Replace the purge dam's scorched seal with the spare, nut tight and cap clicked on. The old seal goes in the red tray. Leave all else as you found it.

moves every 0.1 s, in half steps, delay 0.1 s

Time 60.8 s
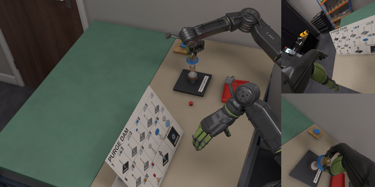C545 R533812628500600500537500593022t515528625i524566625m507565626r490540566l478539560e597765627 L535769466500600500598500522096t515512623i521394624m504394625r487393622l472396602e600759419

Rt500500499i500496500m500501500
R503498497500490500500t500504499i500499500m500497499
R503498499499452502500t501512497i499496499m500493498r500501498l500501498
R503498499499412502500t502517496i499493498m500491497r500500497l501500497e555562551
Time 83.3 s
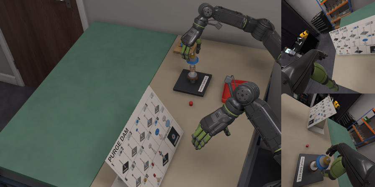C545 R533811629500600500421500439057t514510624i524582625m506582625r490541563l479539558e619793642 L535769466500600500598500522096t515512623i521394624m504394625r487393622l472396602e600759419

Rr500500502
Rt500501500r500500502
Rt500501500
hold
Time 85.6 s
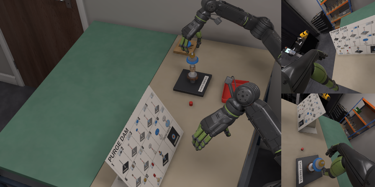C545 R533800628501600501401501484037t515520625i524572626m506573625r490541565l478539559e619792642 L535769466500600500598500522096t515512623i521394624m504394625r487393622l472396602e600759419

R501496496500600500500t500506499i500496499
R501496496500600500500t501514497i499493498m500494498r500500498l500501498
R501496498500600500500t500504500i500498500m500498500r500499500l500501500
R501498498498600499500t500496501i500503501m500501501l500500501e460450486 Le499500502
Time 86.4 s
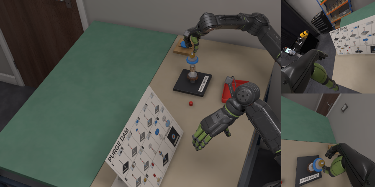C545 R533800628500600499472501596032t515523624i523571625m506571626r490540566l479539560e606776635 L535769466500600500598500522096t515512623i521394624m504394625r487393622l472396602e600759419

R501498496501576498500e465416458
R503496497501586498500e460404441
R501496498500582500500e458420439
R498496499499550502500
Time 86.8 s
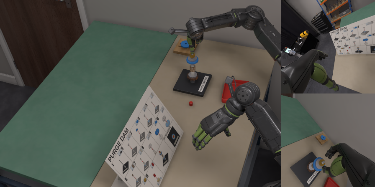C545 R533800628501600500525500597033t515523624i523571625m506571626r490540566l479539560e598758624 L535769466500600500598500522096t515512623i521394624m504394625r487393622l472396602e600759419

hold
hold
hold
hold
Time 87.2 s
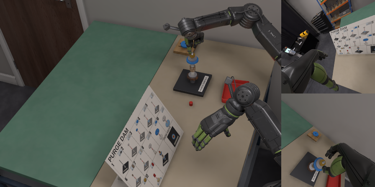C545 R532800629500600499538501592033t515523624i523571625m506571626r490540566l479539560e597757623 L535769466500600500598500522096t515512623i521394624m504394625r487393622l472396602e600759419

R506508495
R506522494
R505538497
R504548499e495528511
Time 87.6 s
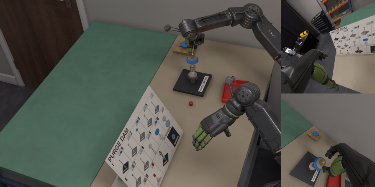C545 R533804628500600499538501593033t515523624i523571625m506571626r490540566l479539560e597759624 L535769466500600500598500522096t515512623i521394624m504394625r487393622l472396602e600759419

R506544500501502498500e495532511
R504530499e496522507
R503512497e497512503
hold
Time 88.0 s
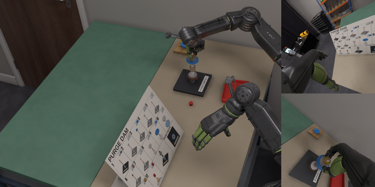C545 R533812628501600499538500592033t515523624i523571625m506571626r490540566l479539560e597764626 L535769466500600500598500522096t515512623i521394624m504394625r487393622l472396602e600759419

hold
hold
R500494500500498500500t500506500i500494500m500494500
R500488500
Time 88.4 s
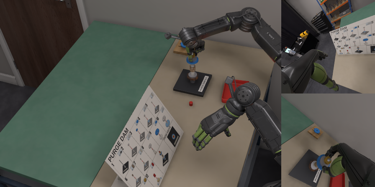C545 R533812628501600500538500593031t515524625i524570626m506571626r490540566l479539560e596764626 L535769466500600500598500522096t515512623i521394624m504394625r487393622l472396602e600759419

Rt500506500i500494500m500499500
Rt500505500i500499500m500500499
R501496496501498503500t500504499i500497499m500495498
R503496499501492503500t501510497i499494498m500492498r500500498l500500498
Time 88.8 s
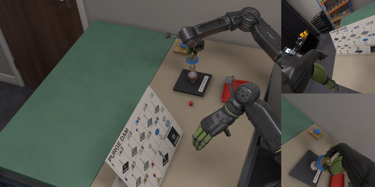C545 R533811628500600500537500593023t515530625i524566626m506568625r490540566l479539560e597764626 L535769466500600500598500522096t515512623i521394624m504394625r487393622l472396602e600759419

R504496499500458500500t501507497r500500497l501500497e523530526
R504496501500422500500t501508498r500500497
R504498501499404502500t501509497i499495498r500500497l501501497e557574551
R504496499499400502500t501512497i500495499m500497499r500500497
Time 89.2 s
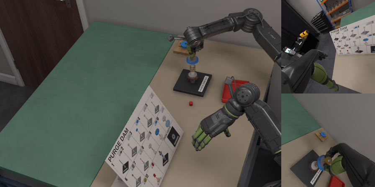C545 R532811628501600500498500600017t516531624i523563625m506563625r490540563l479539557e605774634 L535769466500600500598500522096t515512623i521394624m504394625r487393622l472396602e600759419

R504496501501402503500t501514496i500494499m500496498r500500497l500500498
R504494501501402503500t501516495m500495498r500500497l500500498
R501496503501402503500t501518494i499493498m499494498l500500498
R501496503499402502500r500501497l500501498
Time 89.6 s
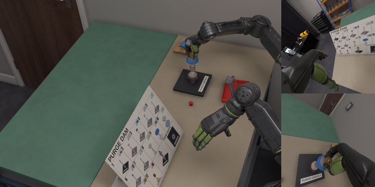C545 R533811628501600500431501573014t516533624i524561625m507562624r490540559l479540554e617791641 L535769466500600500598500522096t515512623i521394624m504394625r487393622l472396602e600759419

R502496501499400502500t501517494i499492498m500494498l500501498
R499496502499400502500i499493498
R497496501499400502500t500513496m500496499r500501499l500501499
R498496499499400502500i499494498m500497499l500501499
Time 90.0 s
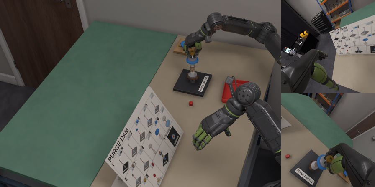C545 R533811628501600501400501498002t517539622i523557624m506555622r490541557l478541552e622798642 L535769466500600500598500522096t515512623i521394624m504394625r487393622l472396602e600759419

R498496499497400501500t499513496m500497499r499502499
R497494497497408501500i499493498m500497499
R497494497497442501500t499513495
Rt499514495i498492498
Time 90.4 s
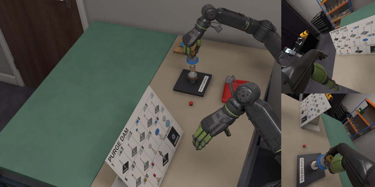C545 R533811629500600501420501440000t516540622i524557624m506553622r490542556l478542551e619793641 L535769466500600500598500522096t515512623i521394624m504394625r487393622l472396602e600759419

hold
hold
R499494496500500500500t500511496i499494498
R499494496500498500500t500504499i500498499m500499500
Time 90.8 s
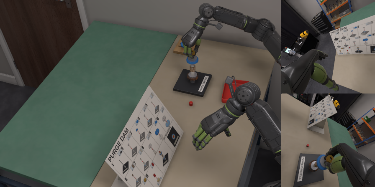C545 R533811629500600501421501439001t516539623i524557625m506553622r490542556l478542551e619793641 L535769466500600500598500522096t515512623i521394624m504394625r487393622l472396602e600760419

Rt500499500i500501500m500501500
R499496496498500499500t500497500i500503500m500503500
R499496496498500499500t500496500i500505500m500506500
Rt500488500i500512500m500515502r500500503l501498502
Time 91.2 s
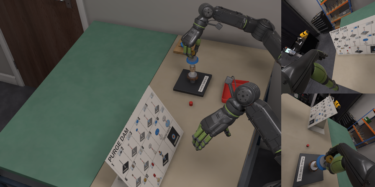C545 R533811629500600501421500438006t516535623i524559624m506555622r490542556l478542551e618793641 L535769466500600500598500522096t515512623i521394624m504394625r487393622l472396602e600760419

R503496497500498500500t500486501i500510501m500513503r500499504l500499503
R503496497t499488501i500507501m500509503r500498507l501498506
R504492495500502500500m500504501r500500504
R502488494500504500500t499500500r500500503l500500502
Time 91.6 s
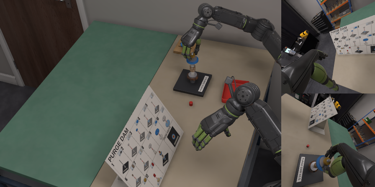C545 R533811628500600500422500438033t515521624i524570625m506569625r490541562l479540556e618792641 L535769466500600500598500522096t515512623i521394624m504394625r487393622l472396602e600759419

Rt500502500r500500502l500500502
Rr500500502
Rr500500502
Rl501500501
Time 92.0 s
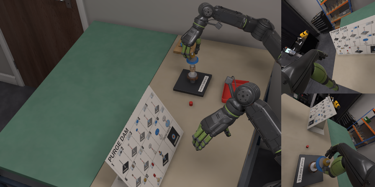C545 R533810628500600500421500439033t515523624i524570625m506570625r490541566l479539559e618792641 L535769466500600500598500522096t515512623i521394624m504394625r487393622l472396602e600759419

Rr500499501
R503496497
Rt500505500i500495500m500496500
hold
Rt500505500i500494500m500496500
R503498499500502500500t500499500i500494500m500496500
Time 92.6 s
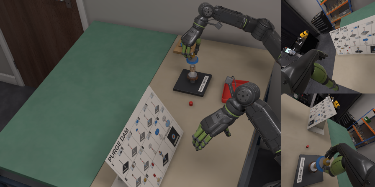C545 R533810628500600500421500439025t515526624i524565625m506566625r490540566l479539559e618792641 L535769466500600500598500522096t515512623i521394624m504394625r487393622l472396602e600759419

Rt500499500i500495500m500496501
Ri500494500m500496501
Ri500499500m500495500
Rt500502499i499498499m500499499
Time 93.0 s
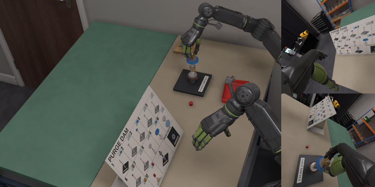C545 R532810628500600500420500440022t515525624i524561626m506562626r490540566l479539559e618792641 L535769466500600500598500522096t515512623i521394624m504394625r487393622l472396602e600759419

Rt501510498i499495498m500497498r500500499
Rt501515496i499492497m500494497r500500497l500500497
R503496499t501514497
Rr500500497
R503492497r500500497l501501498
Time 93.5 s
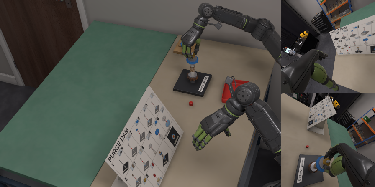C545 R532810628500600500420500440019t515527624i525560625m506562625r490540562l479539556e618792641 L535769466500600500598500522096t515512623i521394624m504394625r487393622l472396602e600759419

R503488497i498493498l501501498
Rr500500497l501501498
Rt502514496i498492497m500493497l500500498
R503488497t502516496i498490497m500492497r500501497l500500498
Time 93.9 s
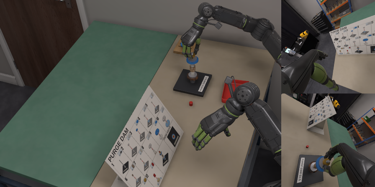C545 R532809628500600500420500440019t515527624i524560625m506562625r490540560l479540554e618792641 L535769466500600500598500522096t515512623i521394624m504394625r487393622l472396602e600759419

Rt501514496i498492497m500493497l500500498
R503498499t501512497i498493498m499494498r500501498l500501498
Rr500501498
hold
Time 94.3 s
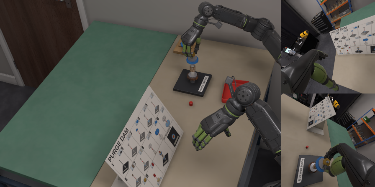C545 R532809628500600500420500440019t515527624i524560626m506562625r490541557l478541551e618792641 L535769466500600500598500522096t515512623i521394624m504394625r487393622l472396602e600759419

Rr500501499
R503492499500502500500t501511498i499493498m500495498r499502499l500501500
R503482499500506500500t501510498i499494498
R504464499500512500500m500496498
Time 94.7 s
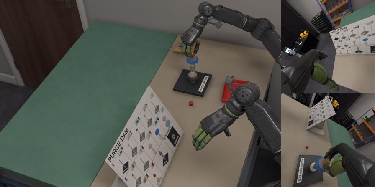C545 R532807628500600500419500441019t515527624i524560626m506562625r490543556l478542551e618791641 L535769466500600500598500522096t515512623i521394624m504394625r487393622l472396602e600759419

R507448498500522500500t501509497
R516446503500530500500t501509498
R534456513500532500500i499495499
R550480520500534500500
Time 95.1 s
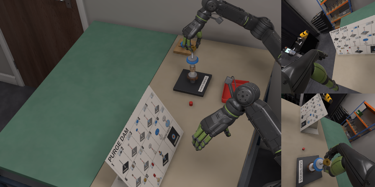C545 R536798629500600500409500458020t515526624i524560626m506562625r489543556l478542551e619792641 L535769466500600500598500522096t515512623i521394624m504394625r487393622l472396602e600759419

R562506523500534500500t501511498i499494498
R564532524501536498500
R556552522501536498500t501512497
R551564518501536498500
